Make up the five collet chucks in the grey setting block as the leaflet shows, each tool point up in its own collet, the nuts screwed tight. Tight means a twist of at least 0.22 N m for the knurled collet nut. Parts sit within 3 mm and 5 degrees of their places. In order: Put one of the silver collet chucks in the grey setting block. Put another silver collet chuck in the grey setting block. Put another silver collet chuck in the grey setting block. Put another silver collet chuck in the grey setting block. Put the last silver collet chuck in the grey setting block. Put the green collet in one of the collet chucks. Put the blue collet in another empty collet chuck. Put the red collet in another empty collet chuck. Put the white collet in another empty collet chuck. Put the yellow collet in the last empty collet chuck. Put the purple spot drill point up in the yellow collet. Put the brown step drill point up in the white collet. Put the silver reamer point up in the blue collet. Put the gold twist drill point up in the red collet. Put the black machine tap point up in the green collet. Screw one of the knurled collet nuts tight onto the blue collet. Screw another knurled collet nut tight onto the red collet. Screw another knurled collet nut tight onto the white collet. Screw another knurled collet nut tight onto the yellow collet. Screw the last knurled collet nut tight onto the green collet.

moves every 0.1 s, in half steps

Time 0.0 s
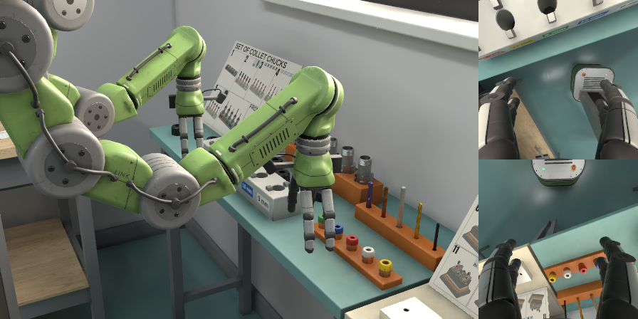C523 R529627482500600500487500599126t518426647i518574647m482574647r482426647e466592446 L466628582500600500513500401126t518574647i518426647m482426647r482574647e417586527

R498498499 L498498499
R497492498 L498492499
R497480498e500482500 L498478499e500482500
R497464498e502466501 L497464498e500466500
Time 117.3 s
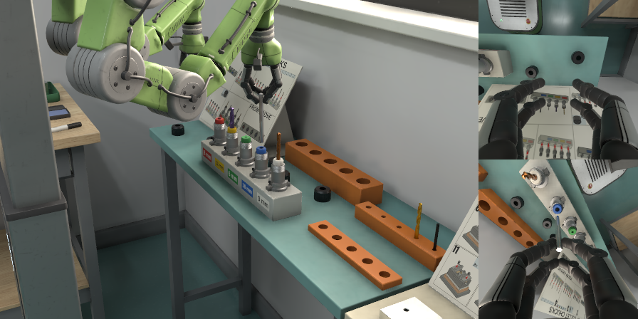C523 R511594582503597525401500512004t518491647i518512648m482506646r482495646e465574517 L462612679501600500455500589042t518529646i518471647m482471646r482529646e423572616

hold
R499500489
R496504479
R494504475
R496504476
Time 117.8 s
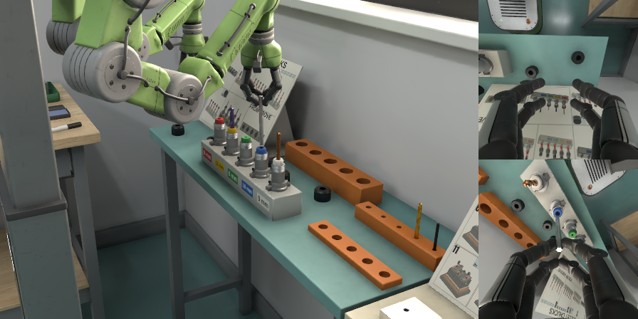C523 R510595580503597526401500512004t518491647i518512648m482506646r482495646e464575514 L462612679501600500455500589042t518529646i518471647m482471646r482529646e423572616

R497502485
hold
hold
hold
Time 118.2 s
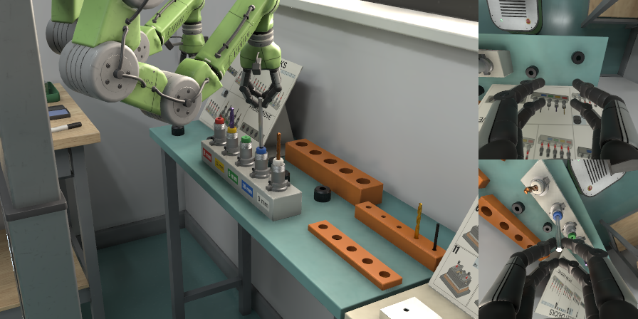C523 R510595577503597526401500512004t518491647i518512648m482506646r482495646e463575513 L462612679501600500455500589042t518529646i518471647m482471646r482529646e423572616

hold
R500500497
R500504497
R500506497
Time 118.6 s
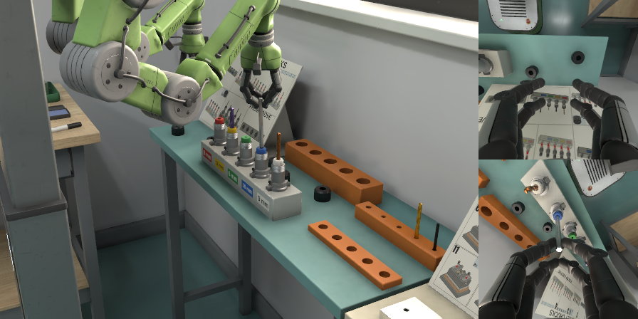C523 R510596578503597525401500512004t518491647i518512648m482506646r482495646e463575513 L462612679501600500455500589042t518529646i518471647m482471646r482529646e423572616

R497508498
R498506499
R500504497
hold
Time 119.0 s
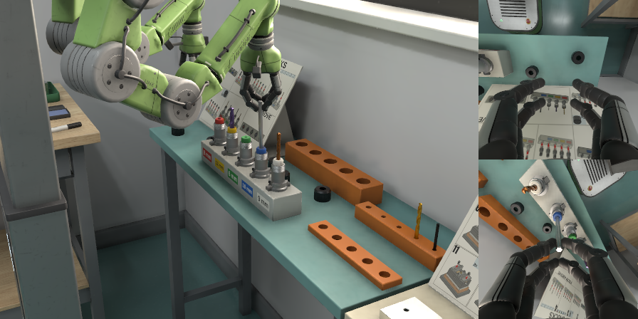C523 R510598578503597525401500512004t518491647i518512648m482506646r482495646e463577513 L462612679501600500455500589042t518529646i518471647m482471646r482529646e423572616

hold
hold
R498508496
R500518497
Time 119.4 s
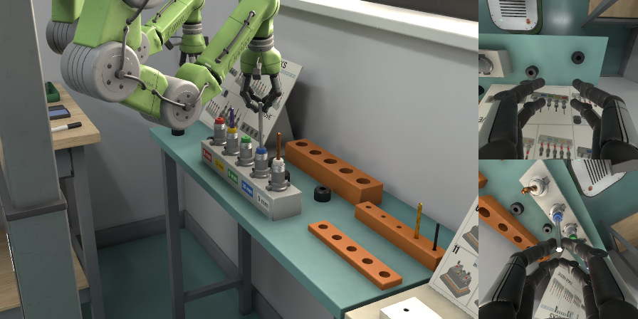C523 R510599577503597525401500512004t518491647i518512648m482506646r482495646e463577513 L462612679501600500455500589042t518529646i518471647m482471646r482529646e423572616

R498524499e495510493
R498526499e492508491
R498526496
R498522496t500508496i500486494m500492496r500509496
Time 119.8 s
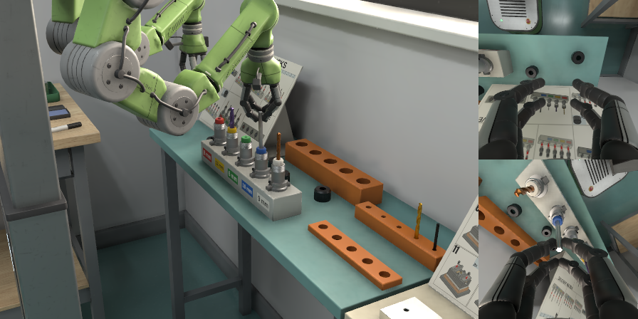C523 R510605577503597525401500512004t518491647i518512648m482506646r482495646e461579512 L462612679501600500455500589042t518529646i518471647m482471646r482529646e423572616

R498512499t500503499i500495499m500497499r500503499
Rt500499500i500501500m500501500r500499500
Rt500499500m500501500
Rt500498500i500502500m500502500r500498500
Rt500498500i500502500m500502500r500498500
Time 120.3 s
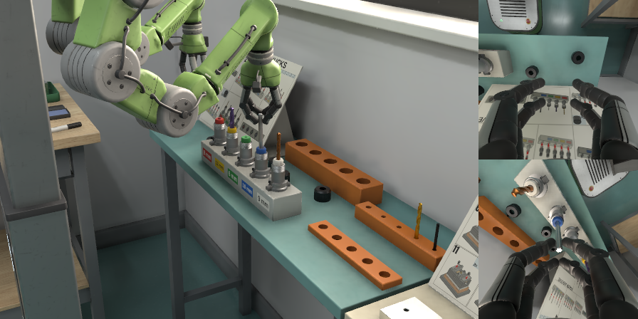C523 R510606578503597525401500512009t518489648i518514648m482508646r482493646e461580511 L462612679501600500455500589042t518529646i518471647m482471646r482529646e423572616

Rt500495499i500505499m500505500r500494500
Rt500494499i500505499m500508500r500491500
Ri500503499
Ri500500499
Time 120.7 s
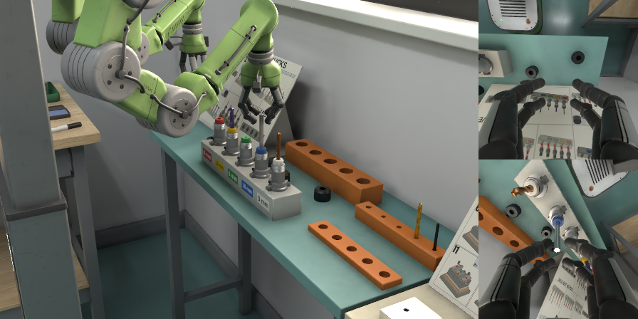C523 R510606578503597525401500512019t518483647i518518647m482515646r482486646e461580511 L462612679501600500455500589042t518529646i518471647m482471646r482529646e423572616

R498496496t501500500
R498482496t500501500
R501464496
R505440494
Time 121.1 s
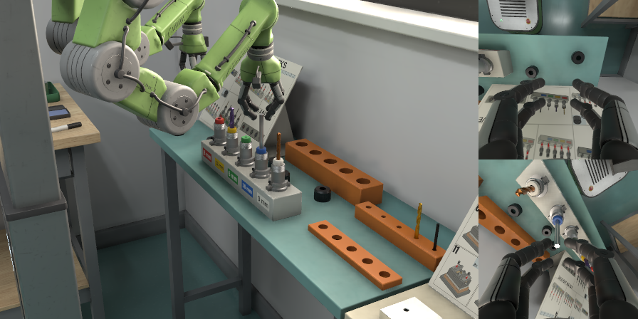C523 R510602577503597526401500512018t519483647i518517646m482517646r482484646e462578512 L462612679501600500455500589042t518529646i518471647m482471646r482529646e423572616

R514426486e511442506
R535446466e512450497
R558480446e516472492
R576512433
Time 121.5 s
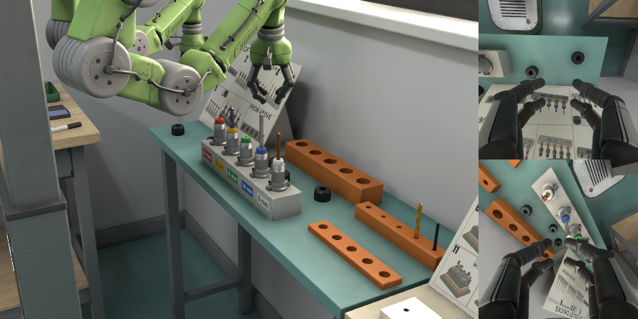C523 R515592573503597526401500512018t518483647i518517646m482517646r482484646e464569512 L462612679501600500455501589042t518529646i518471647m482471646r482529646e423572616

R585530425
R589538420
R589540420
R589540420
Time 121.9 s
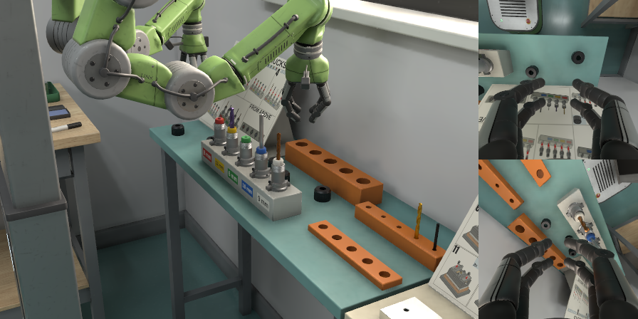C523 R534598557502597526401499512018t518483647i518517646m482517646r482484646e471571509 L462612679501600500455500589042t518529646i518471647m482471646r482529646e423572616

R589538420
R589538420
R591540421
R591540421
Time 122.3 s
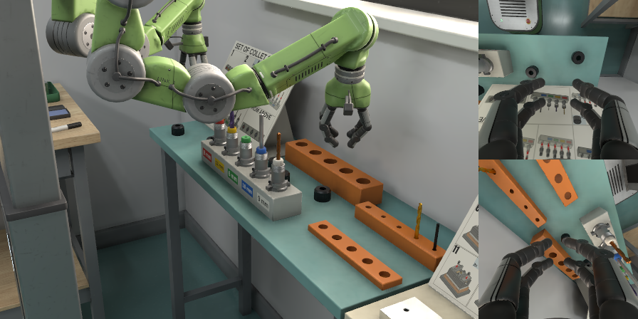C523 R556608539502597526401499512018t518483647i518517646m482517646r482484646e483571507 L462612679501600500455500589042t518529646i518471647m482471646r482529646e423572616

R591538421
R589538423
R588538421
R584536426
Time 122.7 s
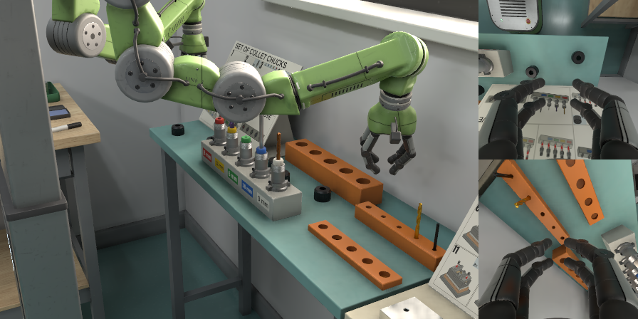C523 R575616522502597526401499512018t518483647i518517646m482517646r482484646e498569502 L462612679501600500455500589042t518529646i518471647m482471646r482529646e423572616

R576532433
R557522451
R535514469
R516506487
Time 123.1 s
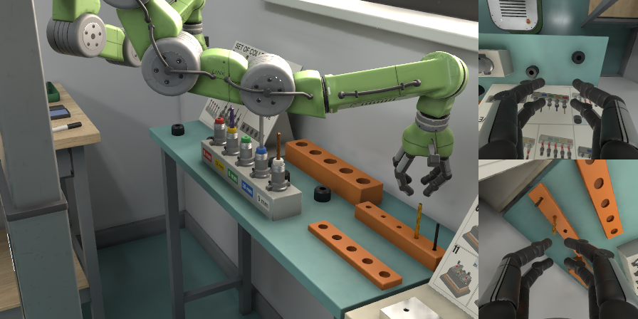C523 R588622511502597526401499512018t518483647i518517646m482517646r482484646e509564498 L463612679501600500455500589042t518529646i518471647m482471646r482529646e423572616

R502500497
hold
hold
hold
